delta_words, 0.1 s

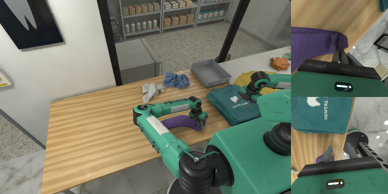R 602 769 616, 0 100 -1, 62 0 -79, 48. L 371 946 575, 36 89 -26, 72 -45 -53, 5. Base. Camera 990, -2 74 67, 100 2 0

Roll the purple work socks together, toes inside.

R right 0 L left 7 up 2 away 5 tipnear 4 tipright 6 close 3 B500500500
